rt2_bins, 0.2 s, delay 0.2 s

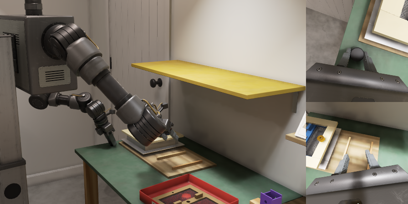R 546 -215 899, 71 7 -70, 27 -95 18, 50. L 471 172 783, 42 0 -91, -1 -100 0, 38. Base. Camera -462 -1445 1456, 58 78 -24, 80 -60 0

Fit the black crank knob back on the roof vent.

0 128 128 128 128 128 128 140 128 128 133 128 128 128 255 128 128 128
